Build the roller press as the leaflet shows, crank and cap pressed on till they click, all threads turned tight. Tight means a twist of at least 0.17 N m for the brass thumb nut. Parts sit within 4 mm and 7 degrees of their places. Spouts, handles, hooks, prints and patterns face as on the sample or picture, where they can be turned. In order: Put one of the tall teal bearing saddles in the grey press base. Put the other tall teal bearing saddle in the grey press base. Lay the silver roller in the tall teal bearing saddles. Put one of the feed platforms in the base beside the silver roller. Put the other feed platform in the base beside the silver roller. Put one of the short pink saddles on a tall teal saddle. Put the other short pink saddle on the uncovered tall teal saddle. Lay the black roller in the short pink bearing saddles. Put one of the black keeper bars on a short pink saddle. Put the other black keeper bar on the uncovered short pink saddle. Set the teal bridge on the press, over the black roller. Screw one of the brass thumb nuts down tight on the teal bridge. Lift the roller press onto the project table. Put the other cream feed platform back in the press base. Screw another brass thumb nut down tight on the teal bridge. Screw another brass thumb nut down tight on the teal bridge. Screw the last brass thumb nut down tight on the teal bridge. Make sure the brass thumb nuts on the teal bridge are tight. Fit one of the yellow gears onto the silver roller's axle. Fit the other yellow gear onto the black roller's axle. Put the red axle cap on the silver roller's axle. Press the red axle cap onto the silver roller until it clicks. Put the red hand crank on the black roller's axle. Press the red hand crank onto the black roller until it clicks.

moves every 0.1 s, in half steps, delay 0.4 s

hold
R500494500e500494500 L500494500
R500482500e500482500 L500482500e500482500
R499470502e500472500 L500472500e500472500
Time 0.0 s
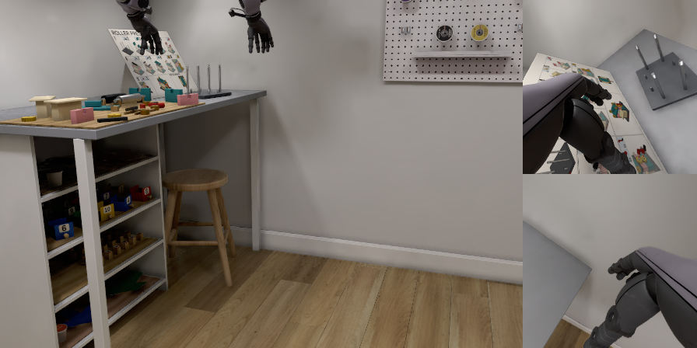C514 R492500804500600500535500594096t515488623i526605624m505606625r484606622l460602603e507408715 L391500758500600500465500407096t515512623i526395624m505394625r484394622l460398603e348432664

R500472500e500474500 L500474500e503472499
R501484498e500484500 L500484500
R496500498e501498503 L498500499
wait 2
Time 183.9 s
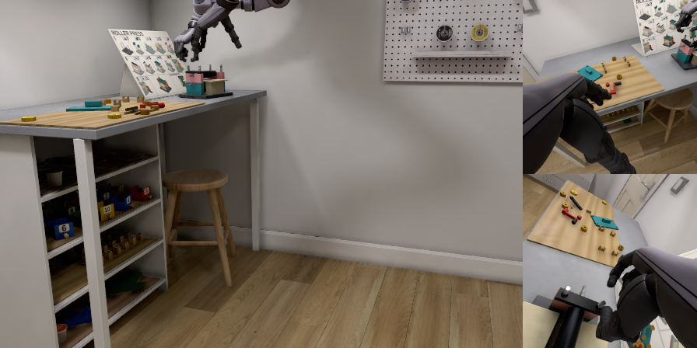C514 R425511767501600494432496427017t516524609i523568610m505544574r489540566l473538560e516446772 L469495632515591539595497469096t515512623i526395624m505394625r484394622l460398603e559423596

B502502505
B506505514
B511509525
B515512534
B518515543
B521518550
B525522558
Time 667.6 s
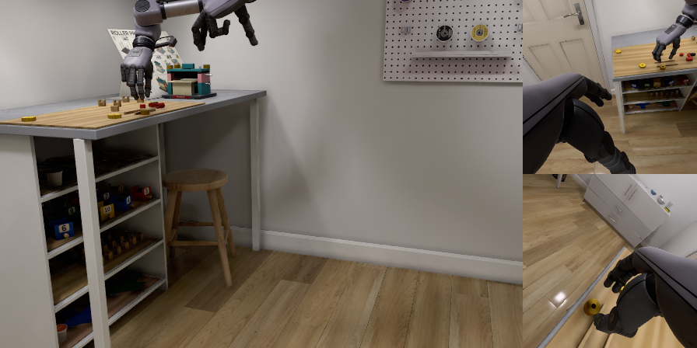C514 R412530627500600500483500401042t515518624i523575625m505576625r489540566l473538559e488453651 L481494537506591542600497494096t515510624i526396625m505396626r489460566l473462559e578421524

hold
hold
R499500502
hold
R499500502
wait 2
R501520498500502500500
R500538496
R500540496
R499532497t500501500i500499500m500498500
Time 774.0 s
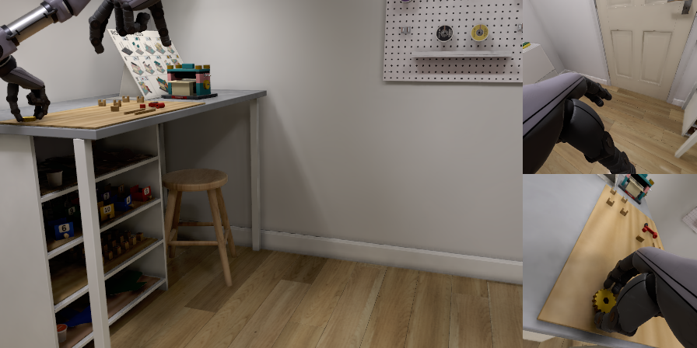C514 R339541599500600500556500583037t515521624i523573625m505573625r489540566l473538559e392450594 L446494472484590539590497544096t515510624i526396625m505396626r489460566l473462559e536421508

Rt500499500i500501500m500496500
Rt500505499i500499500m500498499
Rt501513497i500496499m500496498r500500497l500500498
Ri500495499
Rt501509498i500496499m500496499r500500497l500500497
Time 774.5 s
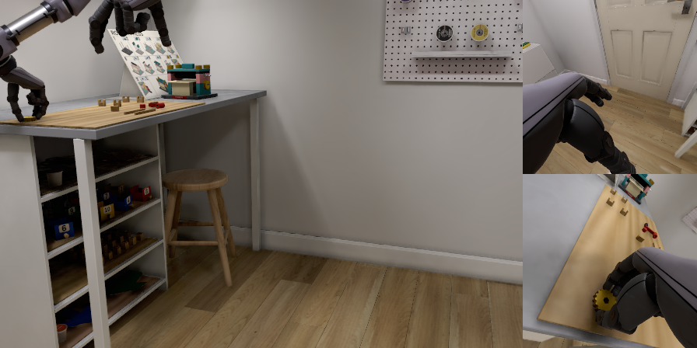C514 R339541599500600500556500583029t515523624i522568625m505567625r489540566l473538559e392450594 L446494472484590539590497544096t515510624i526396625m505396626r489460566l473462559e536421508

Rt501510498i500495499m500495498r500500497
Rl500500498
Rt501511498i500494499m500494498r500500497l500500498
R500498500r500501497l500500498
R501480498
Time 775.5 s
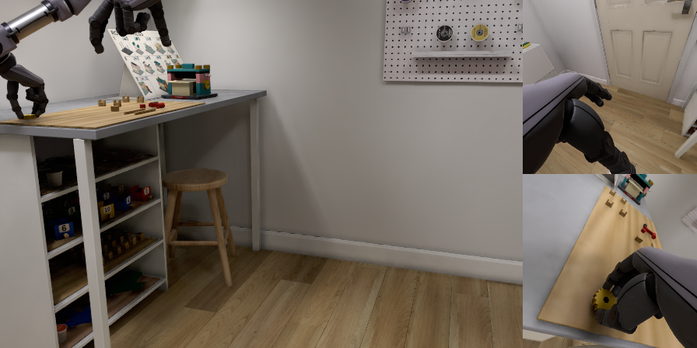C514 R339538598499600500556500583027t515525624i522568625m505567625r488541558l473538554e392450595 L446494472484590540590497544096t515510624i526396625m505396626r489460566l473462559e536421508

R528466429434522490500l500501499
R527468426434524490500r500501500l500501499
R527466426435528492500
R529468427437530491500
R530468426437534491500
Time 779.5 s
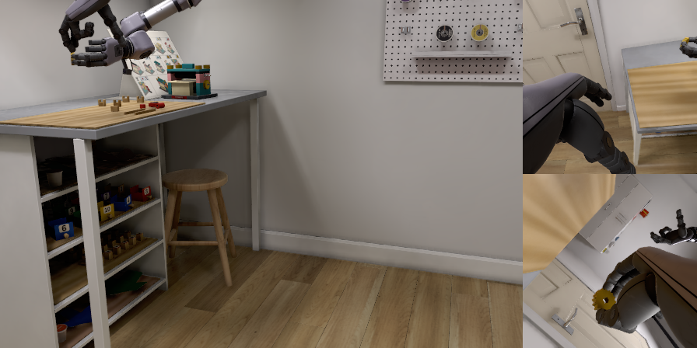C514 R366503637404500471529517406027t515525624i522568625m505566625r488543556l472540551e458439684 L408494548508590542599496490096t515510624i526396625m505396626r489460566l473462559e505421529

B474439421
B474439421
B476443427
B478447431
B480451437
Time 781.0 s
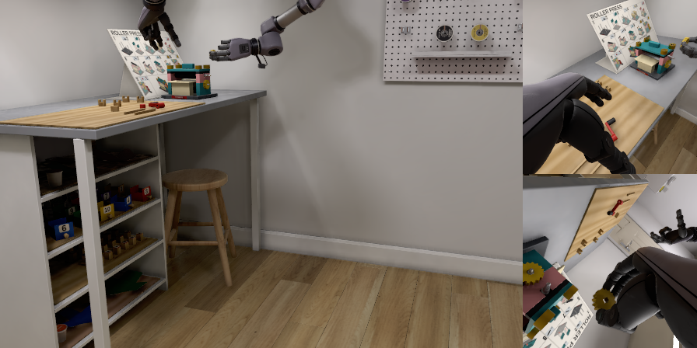C514 R456503750409500542458517411027t515525624i522568625m505566625r488543556l472540551e559439723 L427494656534590526567496426096t515510624i526396625m505396626r489460566l473462559e488421578

hold
hold
R500506500
R499532502
R496560504
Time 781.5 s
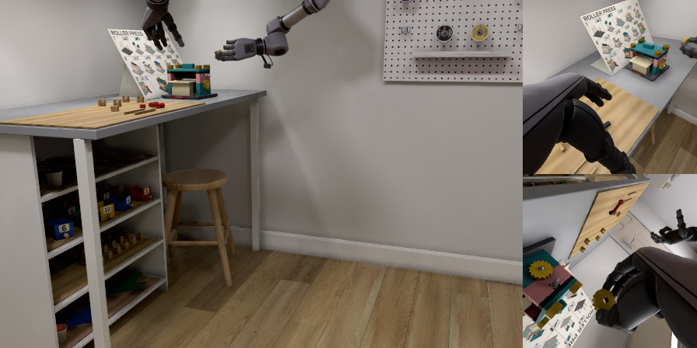C514 R459503752410500544456517412027t515525624i522568625m505566625r488543556l472540551e563439723 L429494658534591525566497425096t515510624i526396625m505396626r489460566l473462559e488421581

R495574506
R495576506500498500500
R496558504t502513496i500493498
R496536503t502515496m500494498
R500520500t501513497m500495499
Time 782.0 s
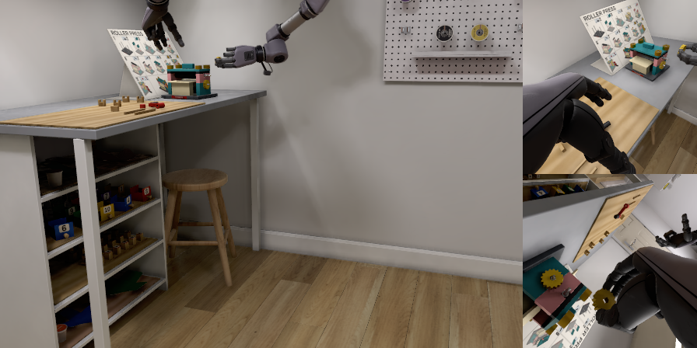C514 R459512753410500544456517412027t515525624i522568625m505566625r488543556l472540551e559442724 L429494658534591525566497425096t515510624i526396625m505396626r489460566l473462559e488421581

Rt501511498i500494499m500496499
hold
Rm500495498
R499500502
R496500503
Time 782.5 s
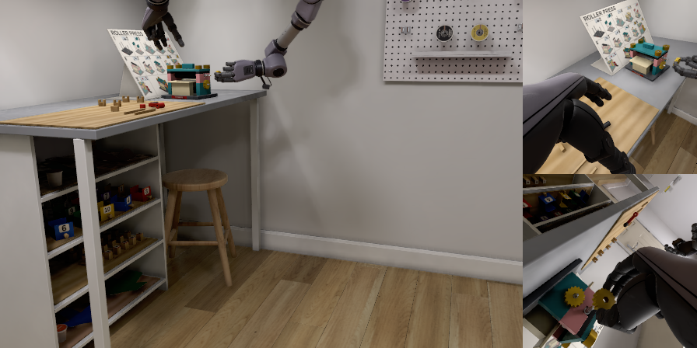C514 R458523753410500544457517411027t515525624i522568625m505567625r488543556l472540551e547447728 L429494658534591525566497425096t515510624i526396625m505396626r489460566l473462559e488421581

R493500505
R490500506
R490500506499498497500
R490500506
R490500506
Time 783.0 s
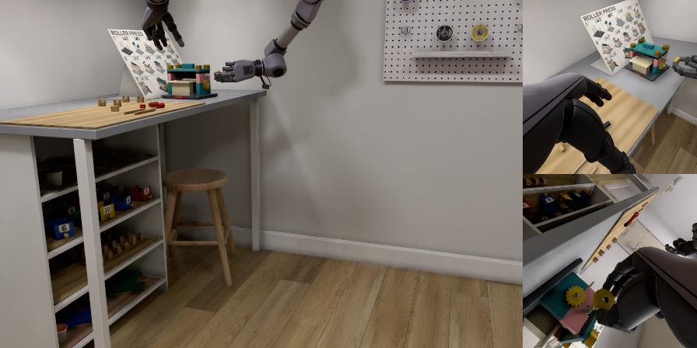C514 R458523754410500544457517411027t515525624i522568625m505567625r488543556l472540551e547447728 L429494658534590525566497425096t515510624i526396625m505396626r489460566l473462559e488421581

R490500506
R490498506
R490498506500498500500
R488500505
R491502505
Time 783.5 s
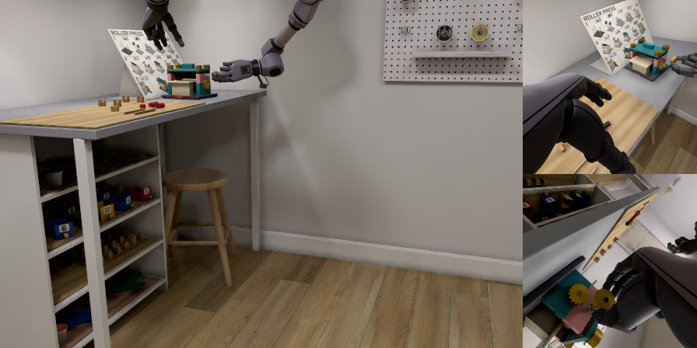C514 R455523755410501543458517411027t515525624i522568625m505567625r488543556l472540551e545448729 L429494658534590525566497425096t515510624i526396625m505396626r489460566l473462559e488421581

R491500505
R488500505
R488500505
R488500505
R491500505
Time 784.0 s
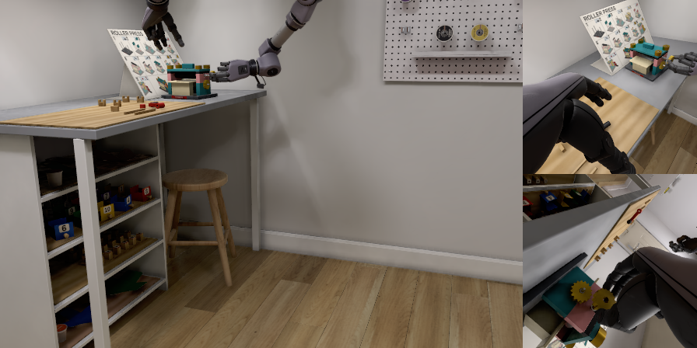C514 R452523757409501542459517410027t515525624i522568625m505567625r488543556l472540551e543449730 L429494658534591525566497425096t515510624i526396625m505396626r489460566l473462559e488421581

R490500506
R488500505
R488500505
R489500504
R491500505
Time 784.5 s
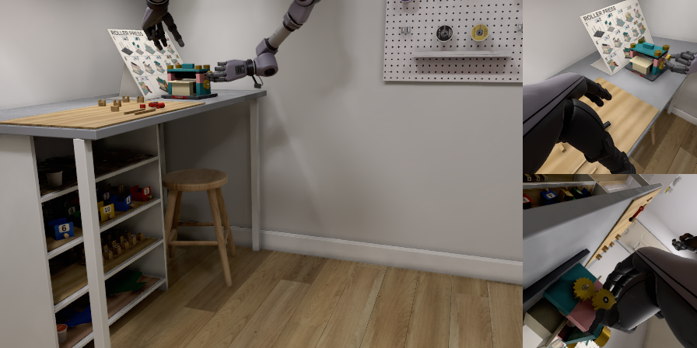C514 R450523758409501542459517410027t515525624i522568625m505567625r488543556l472540551e541449731 L429494658534590525566497425096t515510624i526396625m505396626r489460566l473462559e488421581

R491500505t500511497
hold
R497500501
hold
hold
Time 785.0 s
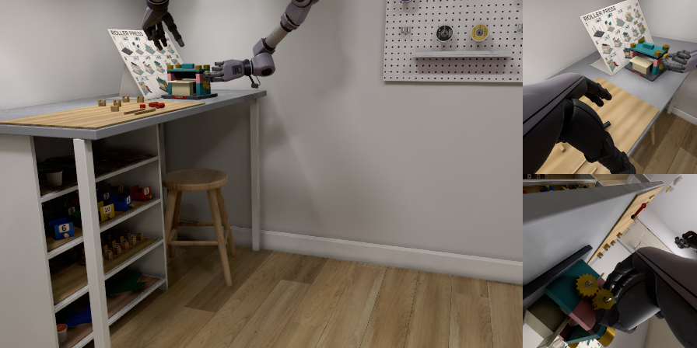C514 R447523759409501542459517410027t515525624i522568625m505567625r488543556l472540551e539450732 L429494658534590525566497425096t515510624i526396625m505396626r489460566l473462559e488421581

R499500502t500506499i500496499m500497499
Rt500501500i500499500m500499500
Rt500499500i500501500m500501500
hold
Rt500499500i500501500m500501500
Ri500501500m500501500
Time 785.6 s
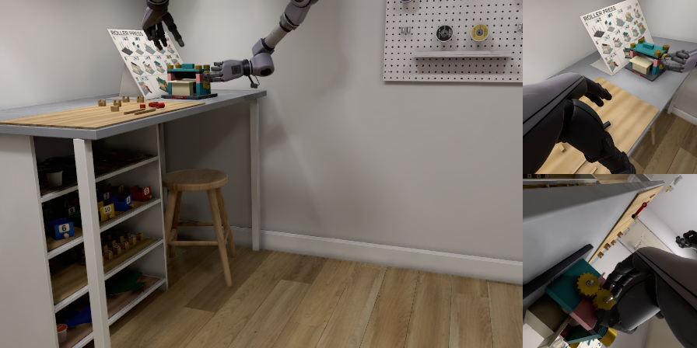C514 R446523760409501542459517410028t515525624i522568625m505567625r488543556l472540551e538450732 L429494658534590525566497425096t515510624i526396625m505396626r489460566l473462559e488421581

Rt500496500i500505500m500505500
Rt500493500i501508500m500509500r500498504l500498504
Rt501492500i501508500m500509500r500497506l500499504
Rr500497507l500499505
Rr500499506l500499505
Rt500499500
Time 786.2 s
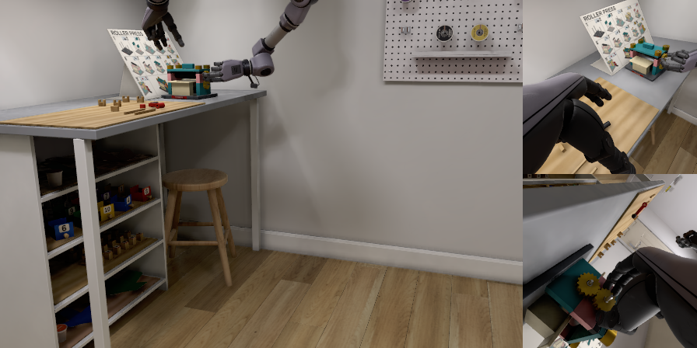C514 R446523760409501542459517410033t514522624i523571626m505570625r488543556l472540551e538450732 L429494658534590525566497425096t515510624i526396625m505396626r489460566l473462559e488421581

hold
Rr500500501l500500501
hold
hold
hold
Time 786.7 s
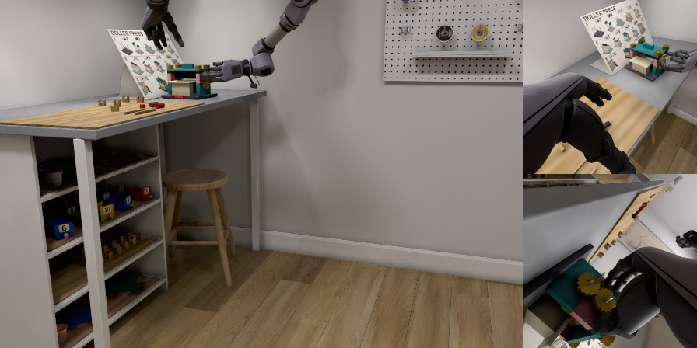C514 R446523760409501542459517410049t515514624i523579626m505579626r489540565l473538558e538450732 L429494658534590525566497425096t515510624i526396625m505396626r489460566l473462559e488421581

hold
R501500498
R504500497
R512500493
R526500488
R537500483
R538500481
R529484486
R515454492
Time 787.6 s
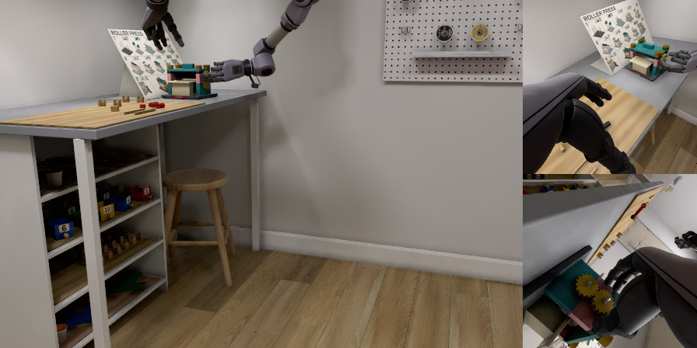C514 R448523759409501542459517410050t515514624i523579626m505579626r489540566l473538559e539450731 L429494658534590525566497425096t515510624i526396625m505396626r489460566l473462559e488421581

R505430498t500503500i500497500m500496500
R500422500t500505500i500495500m500495500
R500430500t500505500i499494500m500495500
R501448498t500504500m500496500
R500468500t500503499m500498499
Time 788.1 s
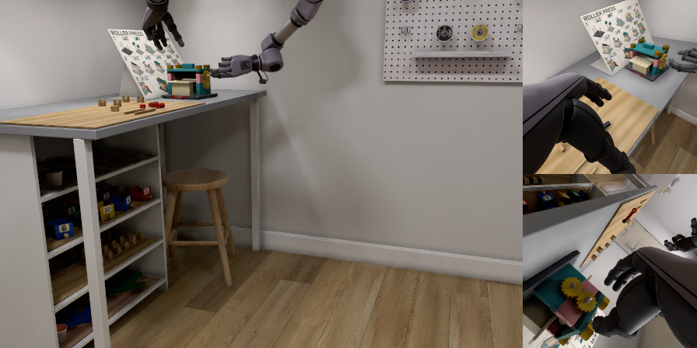C514 R455517755409502542459517410050t515514624i523579626m505579626r489540566l473538559e549447728 L429494658534590525566496425096t515510624i526396625m505396626r489460566l473462559e487421580

Rt500499500m500499500
R498498499t500501500i500499500m500499500
Rt500506499i500496499m500496499r500500499l500500499
Rt500501500i500500499m500501500r500500501l500500501
Ri500501500m500501500r500500501l500500501 B500502502
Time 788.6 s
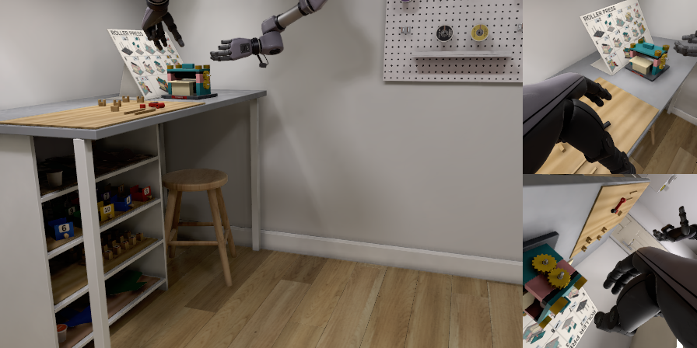C514 R455503755409502542459517410037t515521624i523573626m505572625r489540566l473538559e560441725 L429494658534590525566497425096t515510624i526396625m505396626r489460566l473462559e487421580

B500508508
B501516517
B501526527
B500535535
B500543543
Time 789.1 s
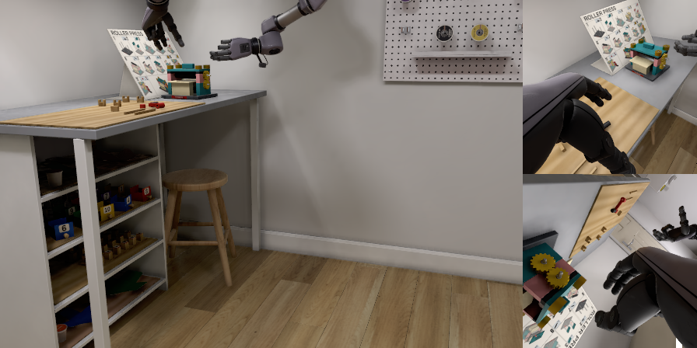C514 R455503755409501542459517410035t515522624i523572625m505572625r489540566l473538560e560441725 L429494658534590526566497425096t515510624i526396625m505396626r489460566l473462559e488421580

R499500497 B500550551
B500556559
B499561563
B498565567
B498568570
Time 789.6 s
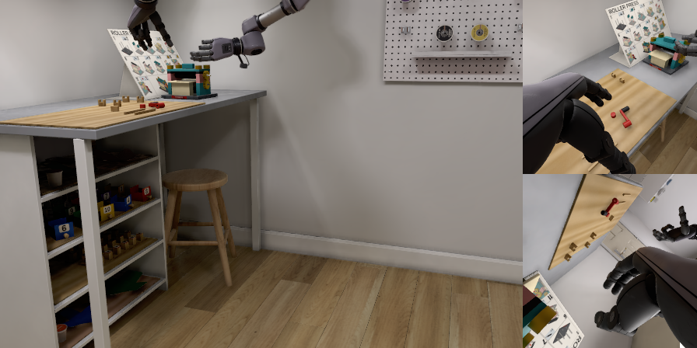C514 R435503736405501530471517406036t515521624i523572625m505572625r489540566l473538560e546441720 L421494636531590530575497434096t515510624i526396625m505396626r489460566l473462559e489421569

B499569571
B499570572
B498570572
B498566569
B498564567
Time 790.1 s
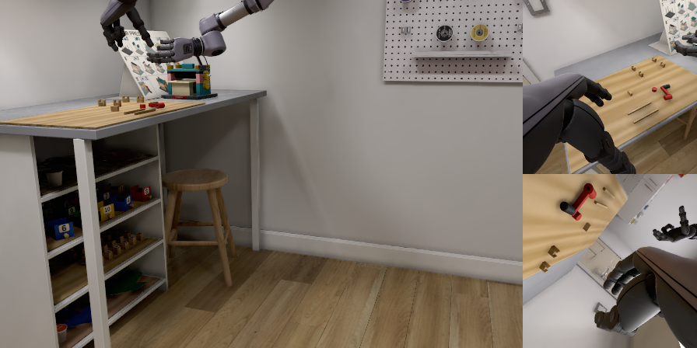C514 R403503691400501506495517402036t515521624i523572625m505572625r489540566l473538560e516441704 L415494591522590536589497454096t515510624i526396625m505396626r489460566l473462559e497421543

B499558560
B500554556
B500547549
B500540541
B500531532
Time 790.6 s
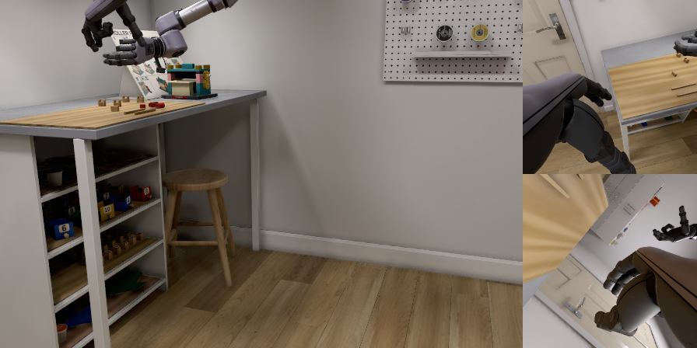C514 R383503637402501480520517403036t515521624i523572625m505572625r489540566l473538560e488441678 L420494544512590541598497478096t515510624i526396625m505396626r489460566l473462559e512421518

B501522523
B501513514
hold
hold
hold
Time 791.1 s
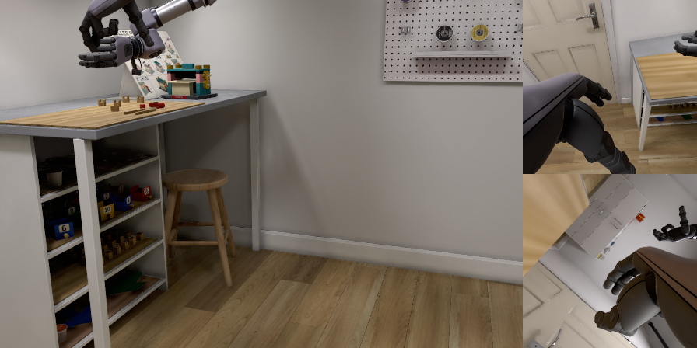C514 R378503602406501465535517408036t515521624i523572625m505572625r489540566l473538560e474441658 L429494516506590542600497494096t515510624i526396625m505396626r489460566l473462559e525421504

hold
hold
hold
R503500513510490503500
R506500528520478505500
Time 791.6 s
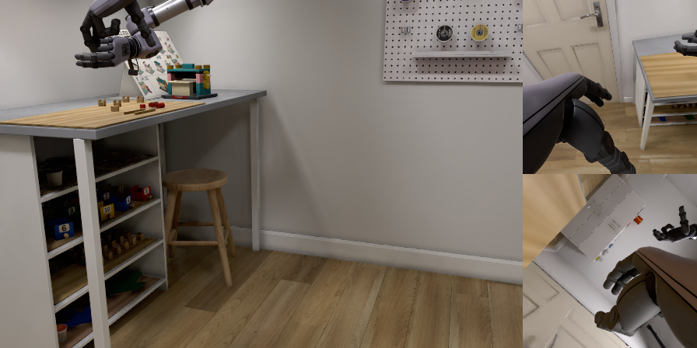C514 R378503600407501463536517408036t515521624i523572625m505572625r489540566l473538560e473441655 L430494514505590542600497495096t515510624i526396625m505396626r489460566l473462559e527421502

R509506545531466509500
R512512553541458511500
R514514558546454511500
R514516558546454511500
R512518557545452513500
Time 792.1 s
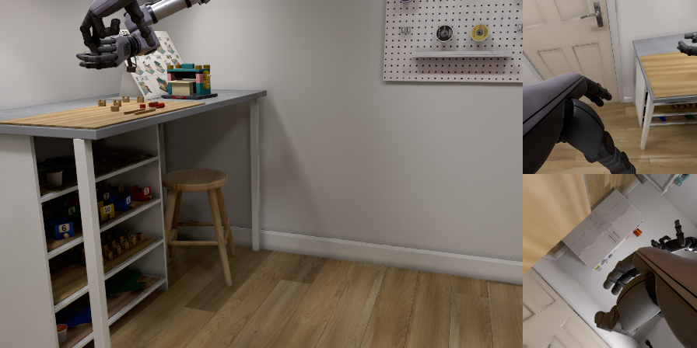C514 R379503603411503454545527415036t515521624i523572625m505572625r489540566l473538560e471440659 L430494514505590542600497495096t515510624i526396625m505396626r489460566l473462559e527421502

R511518554545452513500
R512518553546454511500
R514518554547454512500
R512516553546454511500
R513516551546452511500
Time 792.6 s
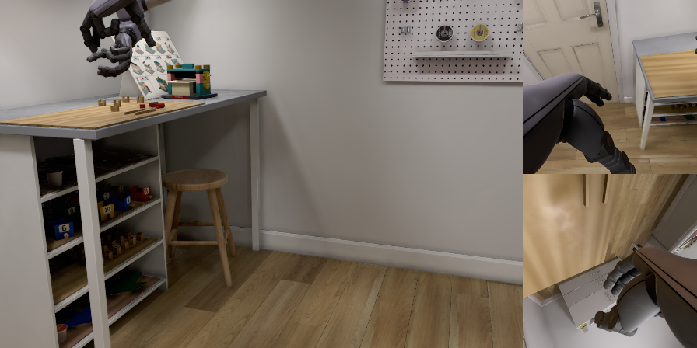C514 R384508617438519424568561459036t515521624i523572625m505572625r489540566l473538560e465435671 L430494514505590542600497495096t515510624i526396625m505396626r489460566l473462559e527421502

R514516549545452513500
R515518547545452513500
R515518547547452512500
R514518545547454512500
R516518544545454513500
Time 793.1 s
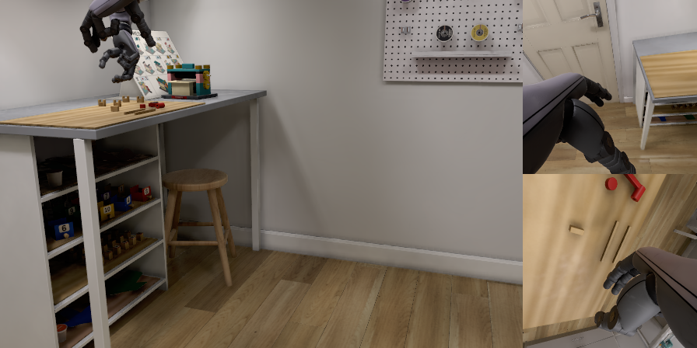C514 R388514632469548418565574519036t515521624i523572625m505572625r489540566l473538560e462435672 L430494514505590542600497495096t515510624i526396625m505396626r489460566l473462559e527421502

R516518544545454513500
R517520542546454511500
R519522543547452512500
R520522541547452512500
R522522542546452511500
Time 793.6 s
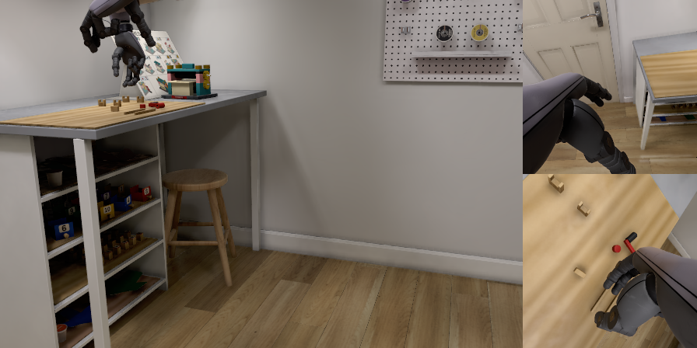C514 R393519646494577437536561571036t515521624i523572625m505572625r489540566l473538560e465440662 L430494514505591542600496495096t515510624i526396625m505396626r489460566l473462559e527421502

R519522538543456512500
R518522536539460512500
R517522529531466509500
R514522520523474507500
R511518514517482506500
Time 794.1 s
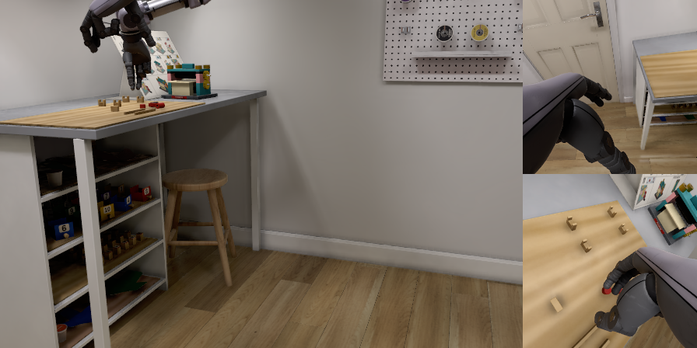C514 R397525660504597474493526596036t515521624i523572625m505572625r489540566l473538560e474443648 L430494514505591542600496495096t515510624i526396625m505396626r489460566l473462559e527421502

R507512508512488504500
R504508504
R502504501
hold
hold
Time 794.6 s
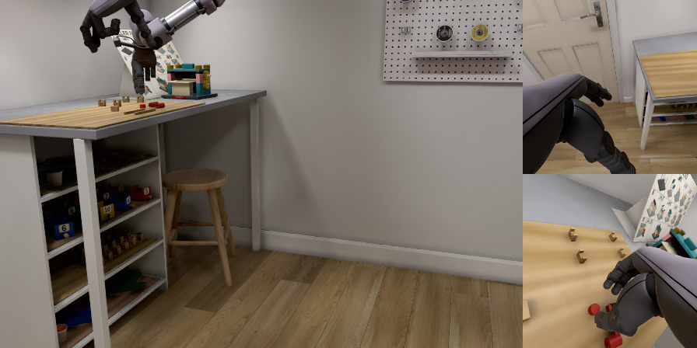C514 R401530667501600499468501595036t515521624i523572625m505572625r489540566l473538560e480441644 L430494514505590542600496495096t515510624i526396625m505396626r489460566l473462559e527421502

R501516498
R502532496
R502540496
R501538498t500501500i500498500m500499500
R503530499t500504500i500495500m500496500
R501520498499500502500m500496500
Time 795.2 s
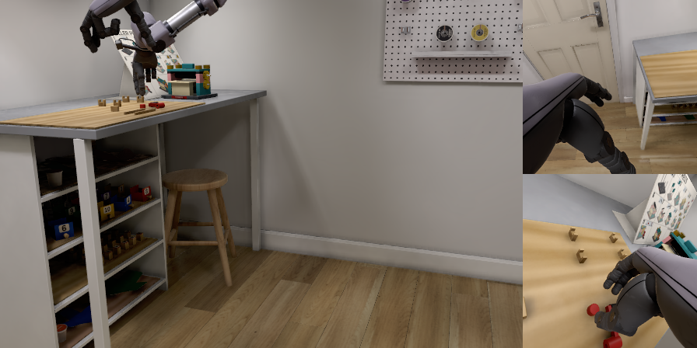C514 R401531668500600500466500594036t515521624i523572625m505572625r489540566l473538560e480442643 L430494514505590542600497495096t515510624i526396625m505396626r489460566l473462559e527421502

Rt500504500i500495500m500496500
R500502500t500503500i500495500m500496500
Rt500503500i500495500m500496500
Rt500503500i500495500m500496500
Rt500504500i500495500m500496500
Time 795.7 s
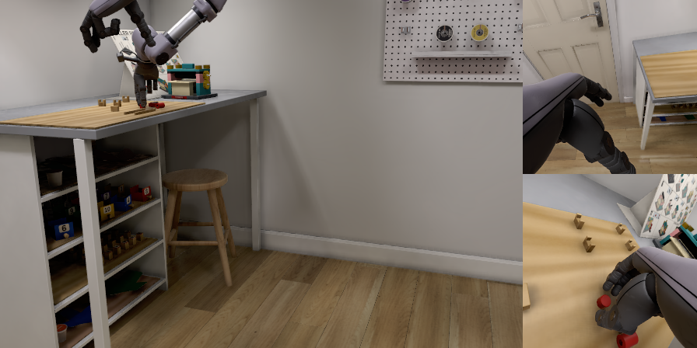C514 R401540667500600500466500594029t515524624i522568625m505569625r489540566l473538560e476444641 L430494514505591542600497495096t515510624i526396625m505396626r489460566l473462559e527421502

Ri499495500m500496500
Rt500504500i499494500m500496500
Rt500499500i500499499m500496500
Ri500500499m500495500
Rm500495500
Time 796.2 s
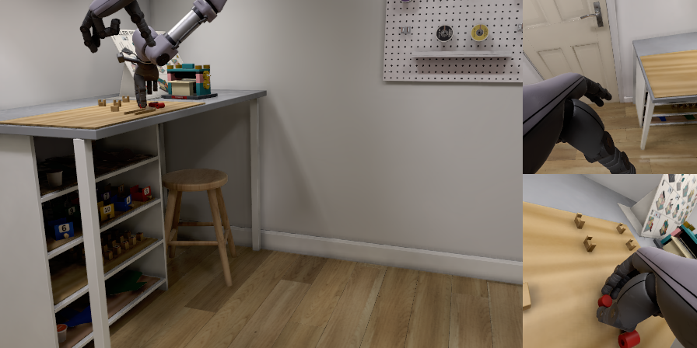C514 R401540667499600500466500594018t515529624i522561626m505563625r489540566l473538560e476444641 L430494514505590542600497495096t515510624i526396625m505396626r489460566l473462559e527421502

Rt500502500m500500499
R501502503t501513497i500495499m500497498r500500498l500500499
Rt501519495i499492498m500495497r500500497l500500497
Rt501514496i499493498r500500497
Rt501515495i499492497m500492496r500500497l500500497
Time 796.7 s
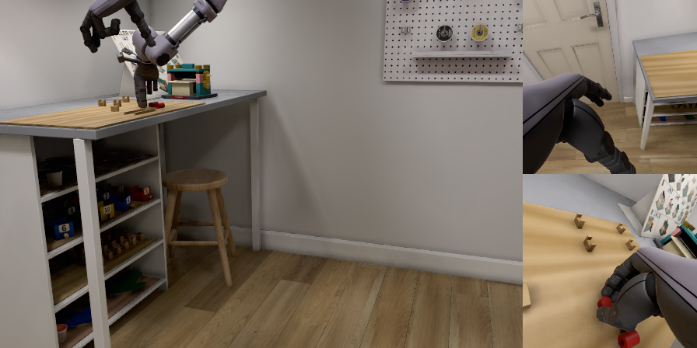C514 R401540667500600500466500594014t515528624i521558625m505556626r489540566l473538560e476444641 L430494514505590542600497495096t515510624i526396625m505396626r489460566l473462559e527421502

Rt502518494i499490496m500491496r500500497l500500498
R500478500r500500497l500500498
R500438500t502519493m500490495r500500497l500500498
R500430500t502520493i499490496r500501497l500500498
R500464500t502521492i499489495m500490495r500501497l500501498
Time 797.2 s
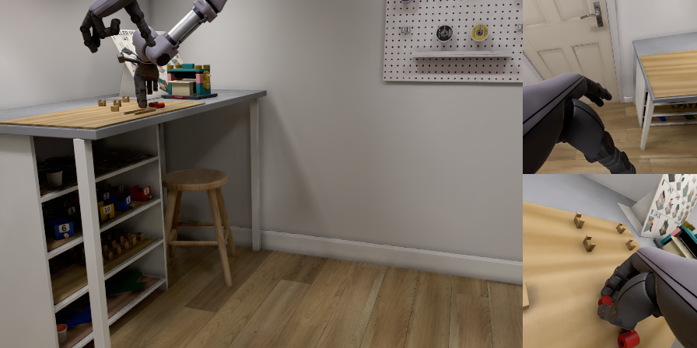C514 R401540667500600500466500594011t515532624i521558625m505557625r489540563l473538557e476444641 L430494514505590542600497495096t515510624i526396625m505396626r489460566l473462559e527421502

Rt502524491i499488495m500489494l500501498
Rt503525490i499487495m500488494r500501498l500501498
hold
Rr500501499l500501499 B500498498
Ri499486494r500501499 B500495492
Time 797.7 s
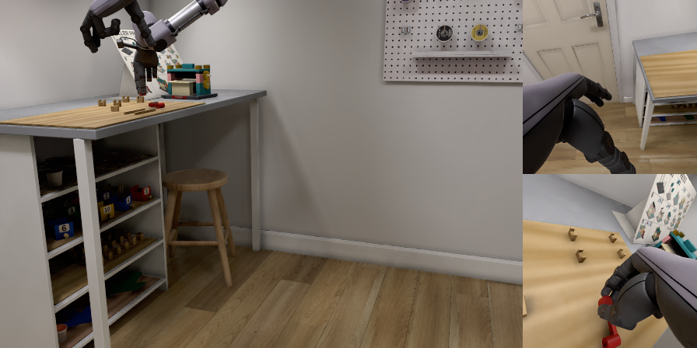C514 R401530667500600500466500594010t515532624i521557625m505557625r488541558l473538553e481441644 L430494514505590542600496495096t515510624i526396625m505396626r489460566l473462559e527421502

B500490484
B500484476
B500478468
B500473460
B500469453
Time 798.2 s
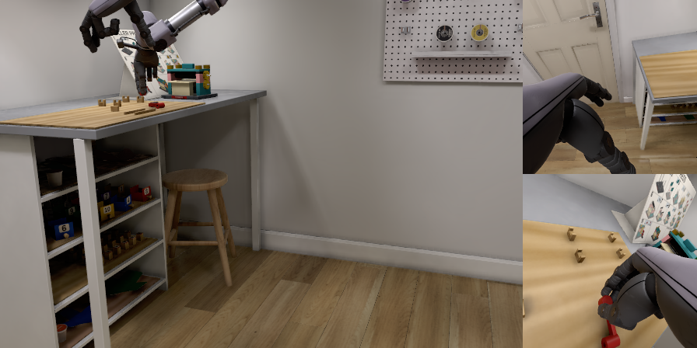C514 R402530668500600500467500594010t515532624i521557625m505557625r488542556l472540551e481441644 L430494515506591542600497494096t515510624i526396625m505396626r489460566l473462559e526421503

B500464445
B500460440
B499456434
B499454430
B499451425
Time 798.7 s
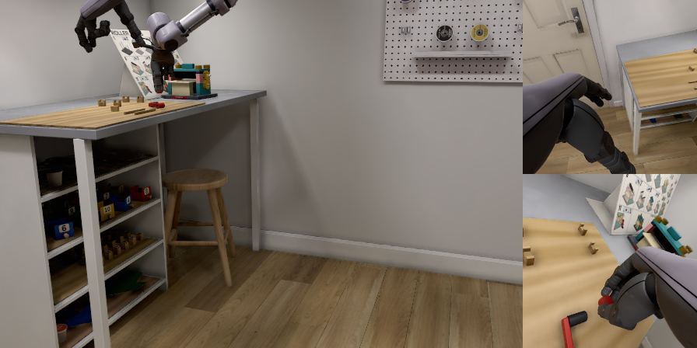C514 R413530687499600500480500598010t515532624i521557625m505557625r488543555l472540551e489441653 L421494531511591541598496482096t515510624i526396625m505396626r489460566l473462559e515421507

B498449422
B498446418
B498444417
B498444416
B498445416
